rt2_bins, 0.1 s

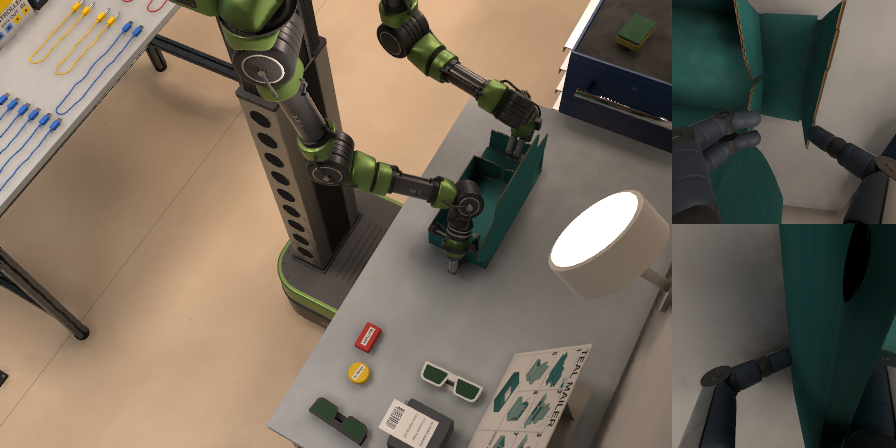R 451 -120 2, 9 11 -99, 2 99 11, 4, tips 0 1 127, 12 22 129, -12 22 129. L 465 195 108, 8 -7 -99, 3 100 -7, 45, tips 0 32 129, 12 -30 131, -12 -30 131. Base. Camera 821 -953 1832, -34 37 -86, 85 51 -12

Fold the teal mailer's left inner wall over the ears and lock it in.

0 128 128 128 128 128 128 255 128 128 128 128 128 128 128 128 128 128 135 124 128 128 128 164 128 128 128 128 128 128 128 128 128 128 128 128
